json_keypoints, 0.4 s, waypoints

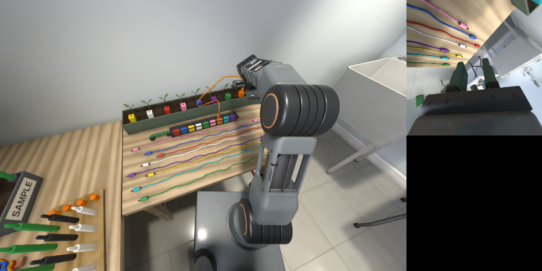R 563 -93 183, 14 -51 -85, 90 -30 33, 32. Base. Head 1 53. Camera 14 168 603, 60 1 -80, 2 -100 0
{"arm": {"points": [546.6, -31.7, 285.2, 539.9, -85.0, 174.7, 586.9, -100.7, 191.9]}, "base": [0.0, 0.0, 0.000], "head": [0.017, 0.924]}

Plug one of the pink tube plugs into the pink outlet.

{"arm": {"points": [541.8, -15.6, 202.7, 535.3, -101.6, 115.3, 586.8, -99.1, 124.6]}}
